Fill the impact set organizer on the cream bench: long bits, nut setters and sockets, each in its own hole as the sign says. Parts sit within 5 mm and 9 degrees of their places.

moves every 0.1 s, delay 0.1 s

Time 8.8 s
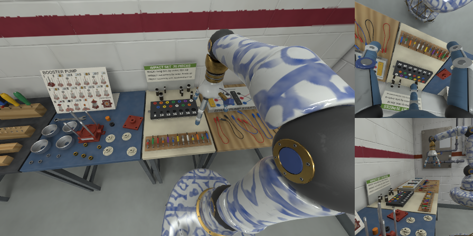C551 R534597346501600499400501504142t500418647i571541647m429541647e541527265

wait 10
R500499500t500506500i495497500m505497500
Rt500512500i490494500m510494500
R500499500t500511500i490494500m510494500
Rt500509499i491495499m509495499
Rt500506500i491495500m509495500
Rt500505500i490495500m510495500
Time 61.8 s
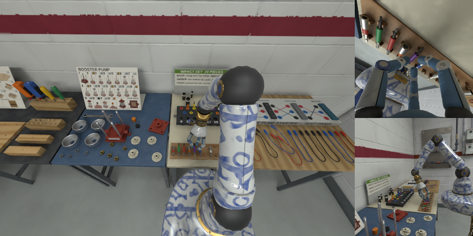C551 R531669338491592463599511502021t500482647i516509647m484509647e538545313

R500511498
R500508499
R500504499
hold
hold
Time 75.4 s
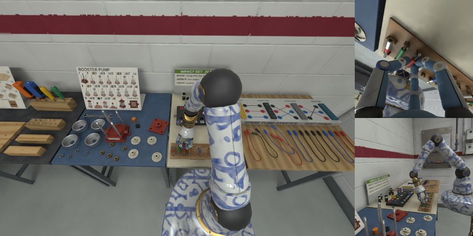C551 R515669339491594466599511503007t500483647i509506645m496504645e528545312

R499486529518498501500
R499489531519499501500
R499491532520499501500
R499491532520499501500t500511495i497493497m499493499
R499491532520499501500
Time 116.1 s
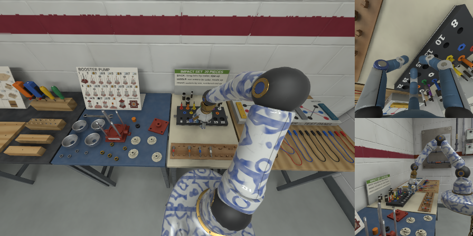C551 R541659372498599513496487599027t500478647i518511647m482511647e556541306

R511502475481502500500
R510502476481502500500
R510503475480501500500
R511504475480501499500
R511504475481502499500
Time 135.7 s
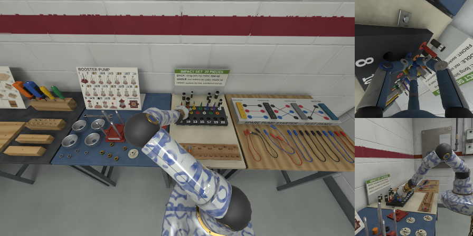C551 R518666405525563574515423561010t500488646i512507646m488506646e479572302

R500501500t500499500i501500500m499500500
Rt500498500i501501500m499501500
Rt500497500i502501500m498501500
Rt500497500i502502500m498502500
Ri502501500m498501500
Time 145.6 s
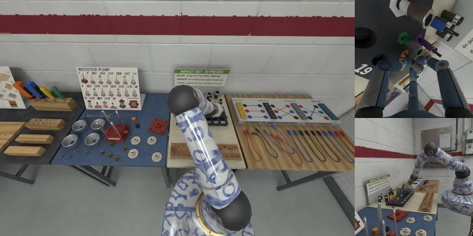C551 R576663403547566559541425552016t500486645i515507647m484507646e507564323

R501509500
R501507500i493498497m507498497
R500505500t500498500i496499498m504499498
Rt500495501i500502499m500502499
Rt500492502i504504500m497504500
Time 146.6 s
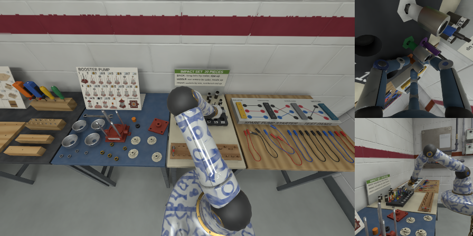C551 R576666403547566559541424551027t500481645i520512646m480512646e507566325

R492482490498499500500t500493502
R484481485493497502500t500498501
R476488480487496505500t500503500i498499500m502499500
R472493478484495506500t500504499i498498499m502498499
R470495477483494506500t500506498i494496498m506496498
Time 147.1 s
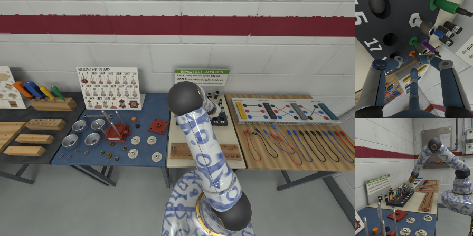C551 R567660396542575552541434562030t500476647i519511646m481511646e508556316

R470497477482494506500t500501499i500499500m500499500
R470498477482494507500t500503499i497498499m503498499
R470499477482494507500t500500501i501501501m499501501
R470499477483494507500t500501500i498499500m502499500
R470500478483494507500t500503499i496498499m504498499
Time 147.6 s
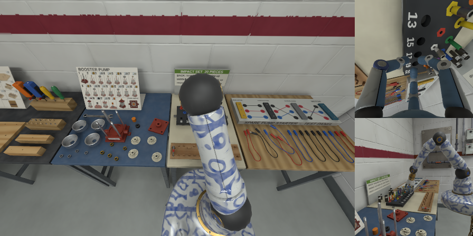C551 R549659381526593527538465585023t500480646i517509646m483509646e517544307

R470500478482495507500t500501500i499500500m501500500
R470501478482495506500t500499501i502501501m498501501
R469501477483494506500
R469502477483494507500
R470502477482494507500e498506507
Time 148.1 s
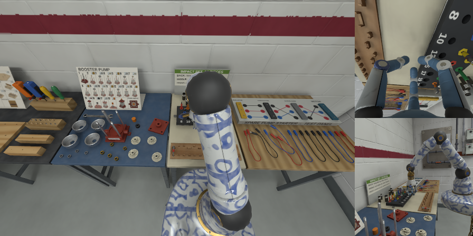C551 R534659370515599502532493595023t500480647i517509646m483509646e520544307

R470502477482494507500e496508509
R469503477482494507500
R470503477483494507500
R470504477483495507500
R470504477482495507500
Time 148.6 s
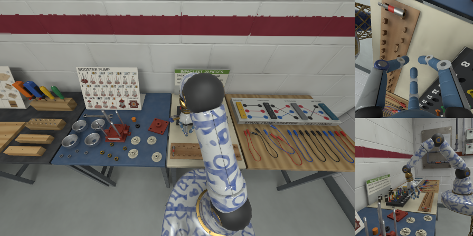C551 R517661356505596472520527594024t500480647i517509646m483510646e518547311

R470505477482494506500
R471506477483494506500
R473507477484495507500
R478508480486495506500
R485507484489496504500
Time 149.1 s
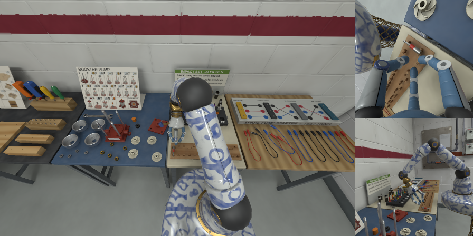C551 R502663343499583444506556583024t500480647i517509646m483510646e514555319

R492504491494498502500
R498502497498500501500
hold
hold
hold
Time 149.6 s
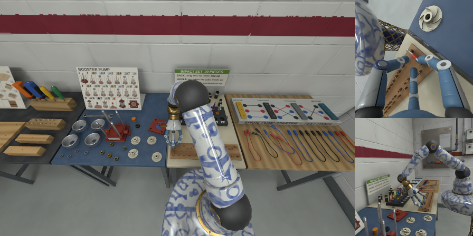C551 R499665340498578438502562578024t500480647i517509646m483510646e513559321

R500503494
R500508488
R500512487
R500513489
R500512493
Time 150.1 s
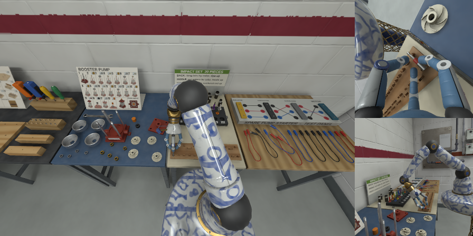C551 R499669336498578438502562578024t500480647i517509646m483510646e513559321

R500510496
hold
hold
R500500500t500503500i498499500m502499500
Rt500505500i496498500m504498500
Rt500505500
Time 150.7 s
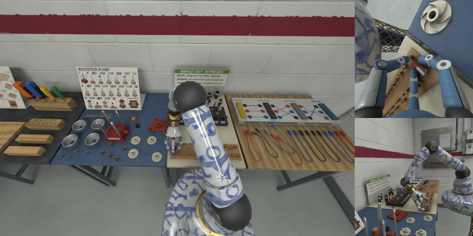C551 R498672334498578438502562578023t500480647i517509646m483509646e512560322

Rt500505500i496498500m504498500
Rt500505500i496498500m504498500
Rt500505500i496498500m504498500
Rt500501499i498499499m502499499
Rt500503498i495497497m505497497
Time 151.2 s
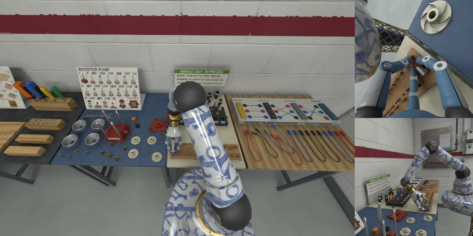C551 R498672334498578438502562578011t500488646i512506647m488506647e512560322

hold
Ri495498497m505498497
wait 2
R502492502502499500500i495499498
R504484505505498501500
R509483513509495501500m505499498
R514486522514493502500
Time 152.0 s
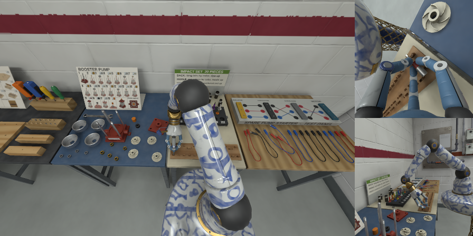C551 R500668336499581442500558582010t500489646i512506646m488506646e513557320

R517488527516492502500
R519490527516492503500
R519492528516491503500
R519493529517491504500
R518493528517491504500
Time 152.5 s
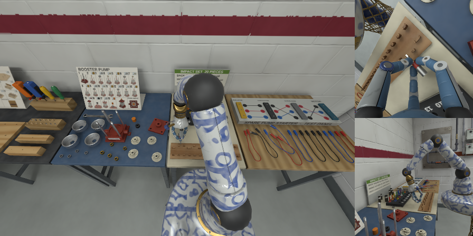C551 R511663353500596471482528594010t500489646i512506646m488506646e520547312

R518493528516491504500i494499498
R519494528516491505500
R519495527516491506500m506500498
R519495527516491506500
R519496527516492506500
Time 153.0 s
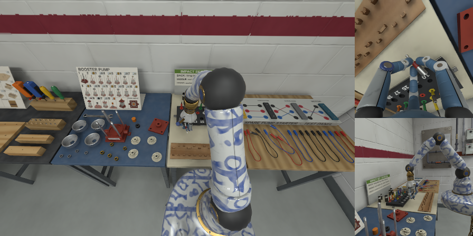C551 R519661367494600497466500594010t500489646i512507646m488507646e527543309

R519496527516492507500t500501500m505499498
R519497527516491507500
R519497526516491507500
R518498526515492508500t500500499
R519498526515492508500i494499497
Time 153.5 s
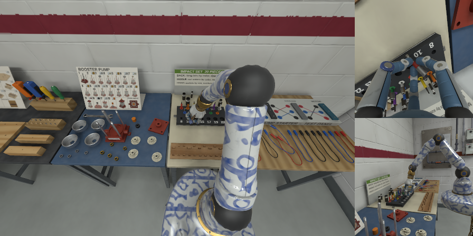C551 R529659382480595524453469583010t500489646i512507646m488507646e541542309

R519499527515492509500
R518500526515493509500e553516506
R518500526515493510500e558522504
R518502526516493510500e564530503
R517504525515493510500t500500501e564537501
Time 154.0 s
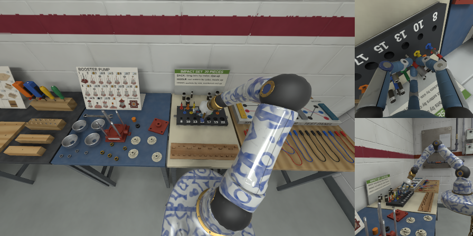C551 R539659397461581544450441564010t500488645i512506646m488507646e567549312

R513507518512495508500m506500498
R507510511508497506500t500502499i496498498m504498498
R502507504
R500503501502499502500
R500500500501500501500m505499498
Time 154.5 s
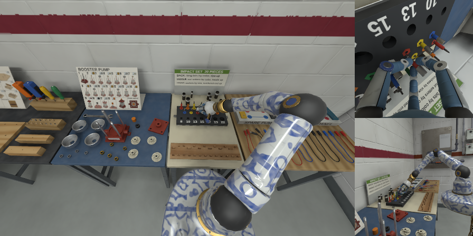C551 R543662404450569553453427550010t500489646i512506646m488506646e589564313

R500500500
hold
Ri495499498
Rt500501500
hold
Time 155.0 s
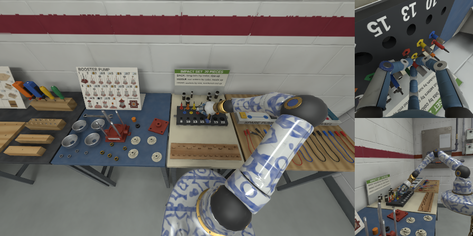C551 R543662404450568553453427550010t500489645i512506646m488506646e591565313

R500500500
R498503499502500502500
R497504499503500504500
R499504500502500504500
R500503500
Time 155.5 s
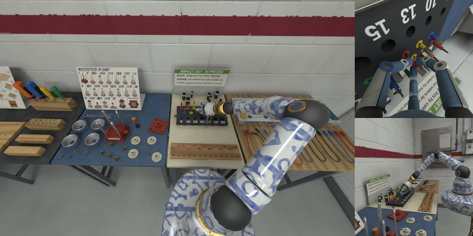C551 R542663404447565555456424548010t500489646i512506646m488506646e594568312

R500504500
R500505499
hold
hold
hold
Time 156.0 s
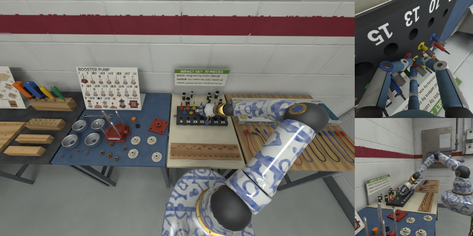C551 R542665404447564555457423547010t500489646i512506646m488506646e597572312

hold
hold
R500502500
R501504500
R501504500i494499498m506499498
R500503500i496499498m504499498
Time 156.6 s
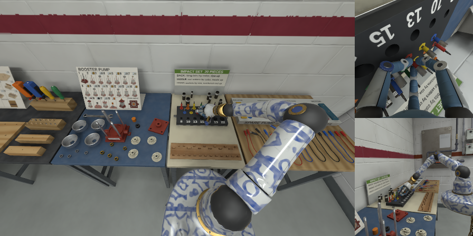C551 R542666404447564555457423547010t500489646i512506646m488506646e597572312

R500503500t500501500i499500500m501500500
R500502500t500499500i501500500m499500500
Rt500498500i501501500m499501500
Rt500497500i502501500m498501500
Rt500497500i502502500m498502500
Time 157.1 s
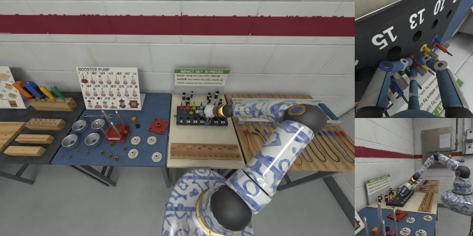C551 R542667404447564555457423547013t500487646i514507646m486507647e598574312

Rt500494500i504503500m496503500
Rt500493501
Rt500492501m498502500
Rt500492502
R501500499t500492502
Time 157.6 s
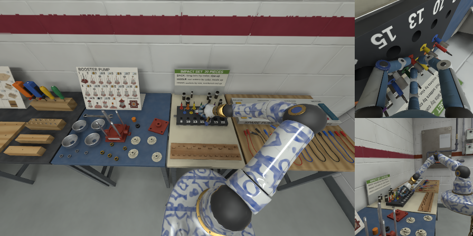C551 R542667404447564555457423547021t500484645i517509646m483510647e598573312

R502498498t500491503
R504491496t500491503
R506482494499501499500t500488503i503502500m497502500
R505468496495504496500t500489501i507505500m492504500
R501459501492507493500t500496499m493504500
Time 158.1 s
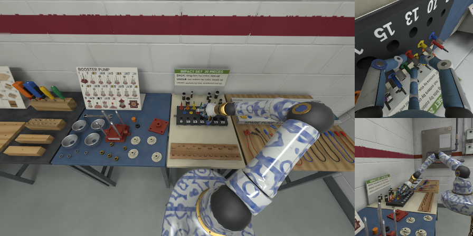C551 R544661402448566555457425549031t500472648i519510646m481511647e596569310

R491457513490509491500t500501499
R484460526489510491500
R477468536490511491500
R473478540490511490500i501500500
R471491542489510490500
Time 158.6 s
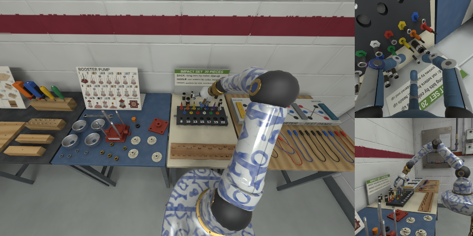C551 R538643414469582548457443570041t500471647i524514646m475514647e560547314

R470503542489510490500
R473518538490511490500
R477528531491511490500
R485531520492509491500
R491528510494506493500
